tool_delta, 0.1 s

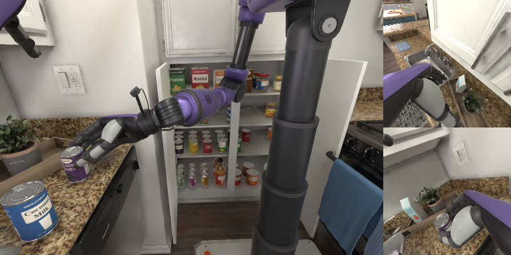R -387 315 538, -66 47 -58, -66 0 75, 59, tips 26 40 217, 37 126 220, 7 125 219, -22 120 213, -48 123 191. L -452 21 443, -39 79 46, 38 -32 87, 168, tips 26 19 216, 37 -182 218, 7 -183 219, -22 -184 213, -49 -181 180. Camera 1301, -1 39 92, 100 3 0

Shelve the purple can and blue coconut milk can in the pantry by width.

R512500493500500500485t503524495i499483497m500493498r500500500l500500500 L500500500
